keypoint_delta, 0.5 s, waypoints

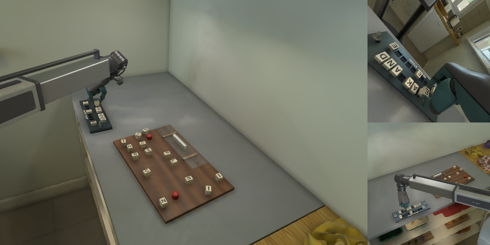R -384 600 1085, -11 97 21, -89 0 -47, 2, tips 15 31 121, 16 64 122, 7 33 70, -8 29 64, -17 31 57. Base. Camera 654, 3 54 84, 100 -6 0

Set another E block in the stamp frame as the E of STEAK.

R506508502485500495492498500t502513496i502487497m500500501r500500499l500500501 B500500500
